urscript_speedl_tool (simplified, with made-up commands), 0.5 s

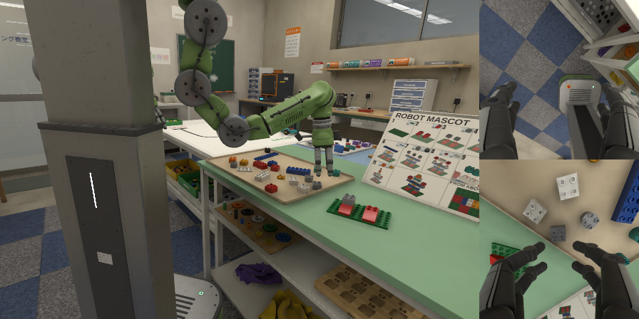R 297 293 828, 14 99 -4, 26 0 97, 42, tips 19 -29 146, 18 29 147, -18 29 147, -18 -28 146. L -426 213 1182, 0 100 0, 96 0 -27, 126, tips 18 74 147, 18 -74 147, -18 -74 147, -18 74 147. Base. Camera 369, 0 30 95, 100 -1 0

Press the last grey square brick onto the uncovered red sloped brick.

right: speedl(in_tool([0.016, -0.001, 0.082, -0.02, 0.00, -0.08]), a=5)
right: rq_move(194)
right: set_thumb([0.000, 0.019, -0.001])
right: set_index([0.000, -0.012, 0.000])
right: set_middle([0.000, -0.010, 0.000])
right: set_ring([0.000, 0.008, 0.000])
left: speedl(in_tool([0.000, 0.000, 0.000, 0.00, 0.00, 0.00]), a=5)
left: rq_move(0)
left: set_thumb([0.000, 0.000, 0.000])
left: set_index([0.000, 0.000, 0.000])
left: set_middle([0.000, 0.000, 0.000])
left: set_ring([0.000, 0.000, 0.000])
set_base([0.000, 0.000, 0.000])
